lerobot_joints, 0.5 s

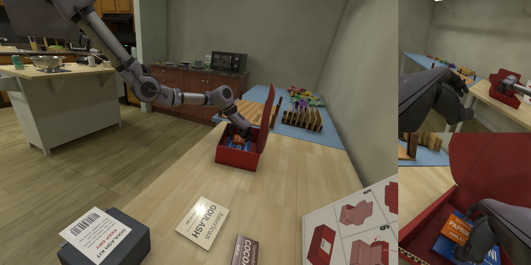R joints 30 3 53 -28 -60 58, 621 -380 863, 0 0 -100, 64 -77 0, 32, tips 16 15 121, 23 78 121, 5 45 62, -12 43 56, -28 40 50. L joints -27 69 120 145 -21 -33, 380 251 1046, 6 -86 -50, -96 9 -26, 33, tips 15 -23 124, 23 -71 125, 5 -71 125, -13 -71 122, -33 -72 109. Torso joints 554. Base. Camera 47 -885 1241, 51 74 -44, 84 -53 7
{"right_j1.pos": 29.7, "right_j2.pos": 3.4, "right_j3.pos": 53.3, "right_j4.pos": -28.0, "right_j5.pos": -60.0, "right_j6.pos": 58.4, "right_grip.pos": 33, "right_thumb_x.pos": 15.8, "right_thumb_y.pos": 14.6, "right_thumb_z.pos": 121.3, "right_index_x.pos": 23.4, "right_index_y.pos": 77.7, "right_index_z.pos": 121.0, "right_middle_x.pos": 5.0, "right_middle_y.pos": 44.9, "right_middle_z.pos": 62.5, "right_ring_x.pos": -11.8, "right_ring_y.pos": 43.3, "right_ring_z.pos": 55.7, "right_little_x.pos": -27.7, "right_little_y.pos": 40.1, "right_little_z.pos": 50.5, "left_j1.pos": -27.1, "left_j2.pos": 69.1, "left_j3.pos": 120.0, "left_j4.pos": 145.0, "left_j5.pos": -20.6, "left_j6.pos": -33.0, "left_grip.pos": 35, "left_thumb_x.pos": 14.6, "left_thumb_y.pos": -22.8, "left_thumb_z.pos": 124.3, "left_index_x.pos": 22.7, "left_index_y.pos": -71.2, "left_index_z.pos": 124.9, "left_middle_x.pos": 5.0, "left_middle_y.pos": -70.8, "left_middle_z.pos": 125.1, "left_ring_x.pos": -12.9, "left_ring_y.pos": -71.2, "left_ring_z.pos": 121.9, "left_little_x.pos": -33.2, "left_little_y.pos": -71.7, "left_little_z.pos": 109.4, "t1.pos": 553.9, "forward.pos": 0.0, "left.pos": 0.0, "turn_left.pos": 0.0}

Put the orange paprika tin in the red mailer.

{"right_j1.pos": 29.4, "right_j2.pos": 3.3, "right_j3.pos": 53.5, "right_j4.pos": -28.2, "right_j5.pos": -60.0, "right_j6.pos": 58.5, "right_grip.pos": 36, "right_thumb_x.pos": 15.7, "right_thumb_y.pos": 12.8, "right_thumb_z.pos": 123.5, "right_index_x.pos": 23.5, "right_index_y.pos": 79.6, "right_index_z.pos": 124.6, "right_middle_x.pos": 5.0, "right_middle_y.pos": 44.6, "right_middle_z.pos": 63.1, "right_ring_x.pos": -11.6, "right_ring_y.pos": 43.3, "right_ring_z.pos": 55.7, "right_little_x.pos": -27.5, "right_little_y.pos": 39.9, "right_little_z.pos": 50.9, "left_j1.pos": -27.2, "left_j2.pos": 69.3, "left_j3.pos": 120.0, "left_j4.pos": 145.5, "left_j5.pos": -20.5, "left_j6.pos": -33.4, "left_grip.pos": 35, "left_thumb_x.pos": 14.7, "left_thumb_y.pos": -22.7, "left_thumb_z.pos": 124.3, "left_index_x.pos": 23.1, "left_index_y.pos": -70.7, "left_index_z.pos": 124.9, "left_middle_x.pos": 5.0, "left_middle_y.pos": -70.9, "left_middle_z.pos": 125.1, "left_ring_x.pos": -12.8, "left_ring_y.pos": -71.3, "left_ring_z.pos": 121.9, "left_little_x.pos": -32.9, "left_little_y.pos": -71.2, "left_little_z.pos": 109.4, "t1.pos": 553.7, "forward.pos": -0.1, "left.pos": 0.0, "turn_left.pos": 0.0}
